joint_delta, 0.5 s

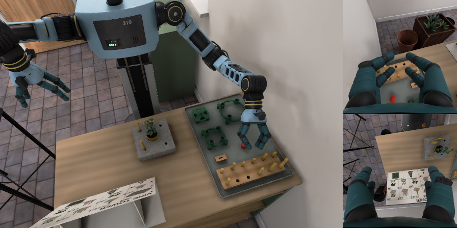R joints 125 53 -97 97 114 -108 -43, 443 -250 446, 0 0 -100, 0 100 0, 112, tips 19 -66 131, 19 66 131, -19 66 131, -19 -66 131. L joints 25 37 5 85 49 -66 73, 638 428 232, 76 -13 -64, -17 -99 1, 22, tips 18 19 131, 19 -19 131, -19 -19 131, -19 19 131. Torso joints 771. Base. Camera 960 114 951, -59 4 -81, 16 99 -6

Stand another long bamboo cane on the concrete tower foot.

Rt500500500i500500500m500500500r500500500 L572455484355267603685499t500500500i500500500m500500500r500500500 B500500500
